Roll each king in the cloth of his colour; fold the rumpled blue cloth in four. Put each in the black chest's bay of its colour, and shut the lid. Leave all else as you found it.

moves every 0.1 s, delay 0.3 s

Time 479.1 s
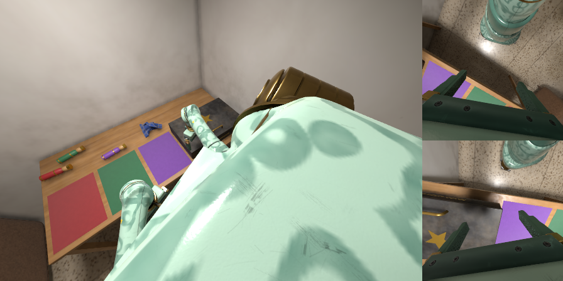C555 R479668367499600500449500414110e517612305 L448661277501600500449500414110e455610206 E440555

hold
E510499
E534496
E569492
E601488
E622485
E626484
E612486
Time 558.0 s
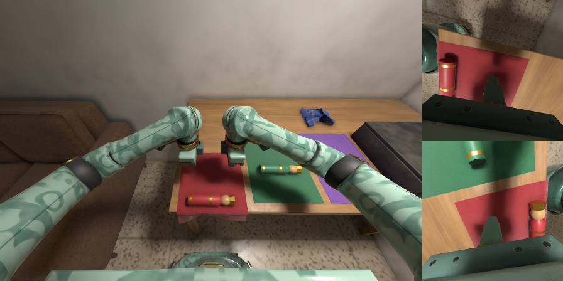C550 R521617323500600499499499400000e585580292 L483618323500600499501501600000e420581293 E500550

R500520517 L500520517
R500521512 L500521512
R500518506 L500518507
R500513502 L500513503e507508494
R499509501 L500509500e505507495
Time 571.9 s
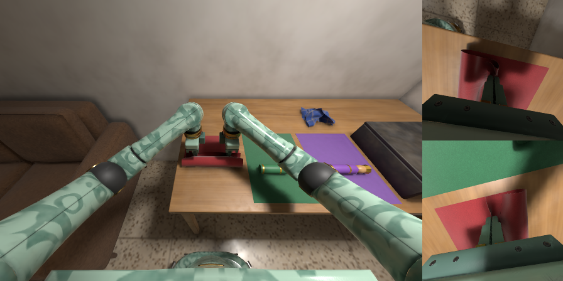C550 R521629342499600500499500400002e571587291 L484629342500600500501500600002e433587292 E500550

hold
R500500503500500500516 L500499503500500500516
R500500507 L500499507
R500499506 L500499506
hold
R500498500 L500499500
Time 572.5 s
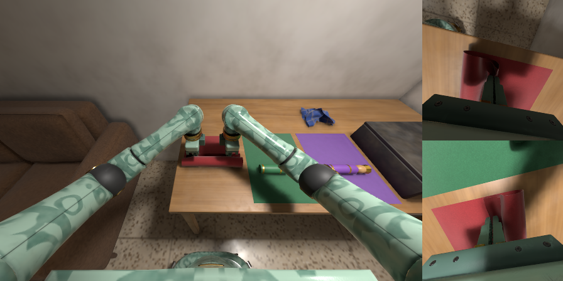C550 R521630342499600500499500400018e571587291 L484630342500600500501500600018e433587293 E500550

hold
hold
hold
R500493500 L500493500
R500487500 L500486500
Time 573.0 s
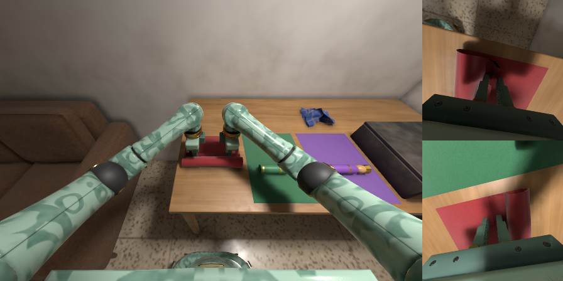C550 R521629343499600500499500400018e571587291 L484630343500600500501500600018e434586293 E500550

R500483501 L500483501
R500482501 L500482501
R500482501 L499482501
R500480501 L499480501
R500479500e501490507 L500479500
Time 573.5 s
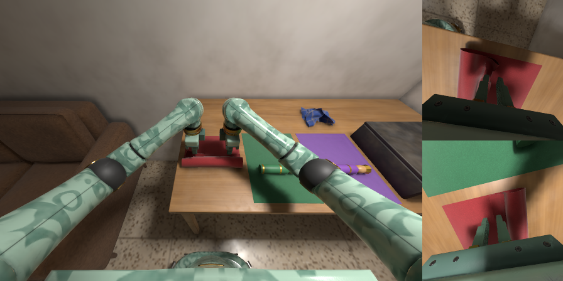C550 R521624343499600500499500400018e571585293 L484625343500600500501500600018e433584294 E500550

R500479500e502490507 L501479500
R500487500e501493505 L500487499
hold
L500499500
hold
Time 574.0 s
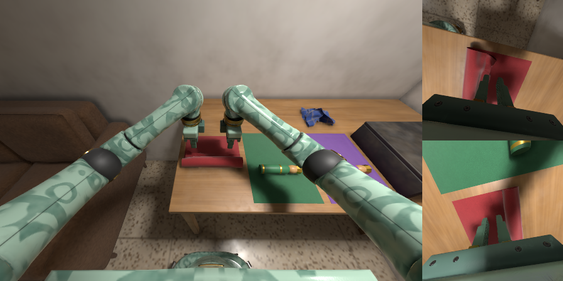C550 R521614343499600500499500400018e573579296 L484614344500600500501500600018e432578298 E500550

R501499499500500500514 L500499499501501500534
R505496498 L500498499504505503500
R510493497 L500498499507510507500
R513492496 L500497499509512509500e498494503
R513492496e519489502 L500497498509513510500
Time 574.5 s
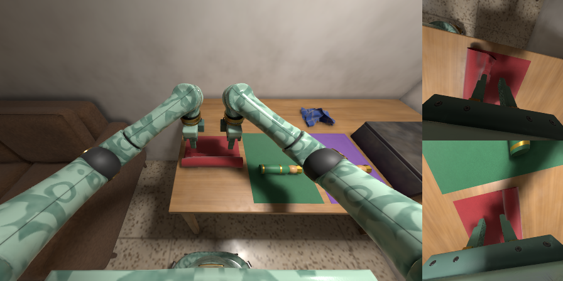C550 R521613343500600500499500400032e573578296 L483614343499600501503499600041e431578298 E500550

R512493495 L500497498509512509500
R512493494 L501498498509512509500
R512493494 L501498498509512509500e499497501
R512494494 L502497498509513509500e497493503
R511494493 L502497498509513509500
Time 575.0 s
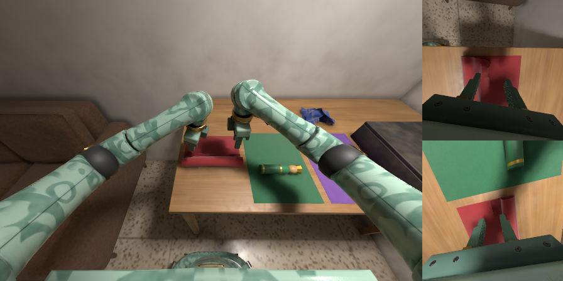C550 R527610341500600500499500400032e581575297 L484613343486597519526485596052e431576299 E500550

R510495493 L502498498509512509500
R511495493 L502498498509512509500
R511496493 L503498497509512509500
R510496492 L503498497509512509500
R509497491 L503497497509512509500
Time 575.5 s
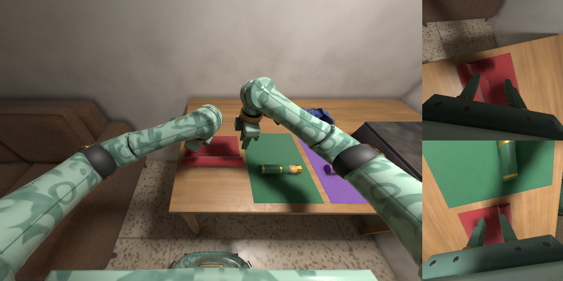C550 R534607337500600500499500400032e589572295 L485612342476588541552476582052e430576299 E500550

R509498491 L504497497509513509500
R509499491 L504498497509513509500
R508499490 L505498497509513509500
R508499490 L505498497510513509500
R508499489 L506498496510513510500
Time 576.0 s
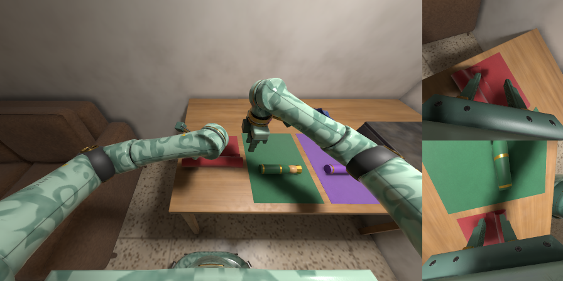C550 R539606334500600500499500400032e595571293 L486611341475576559572474565052e430577299 E500550

R508500488 L507499494510513510500
R508500488 L509499494510513510500
R508499488 L509500494510513510500e501501500
R508499488 L509501494510514510500
R508499487 L509502494510514510500
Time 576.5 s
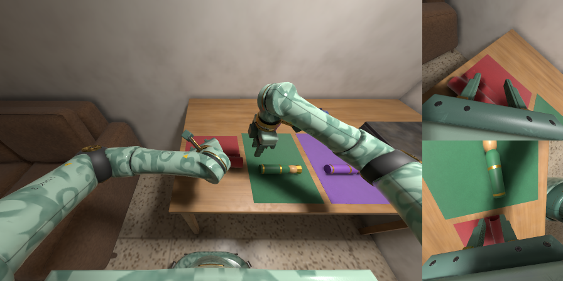C550 R543606328500600500499500400032e601570290 L490611339479560578589478540052e429577299 E500550

R508499487e509502491 L509502495510513509500
R508500487 L508503496510513509500
R507500487 L506504497510514510500
R506500487 L505505498509513509500
R506500488 L503509499505508506500
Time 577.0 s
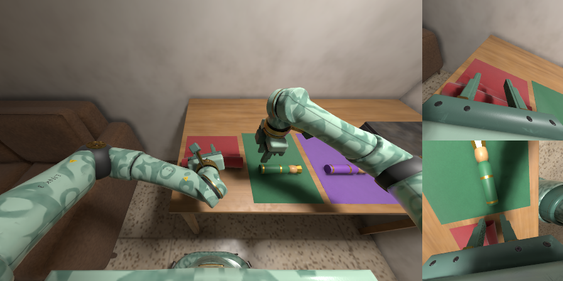C550 R547605321500600500499500400032e606570286 L494612336491541591599490514052e430575300 E500550

R506499489 L501513500502503502500
R503499493 L500509500
hold
hold
hold
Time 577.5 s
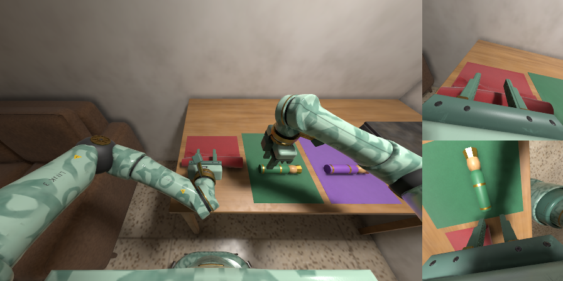C550 R550605315500600500499500400032e611570281 L496617336502530595600500498052e432572302 E500550

L500502499
L500505498
L500506497
L500505497
L500505497
L500505498
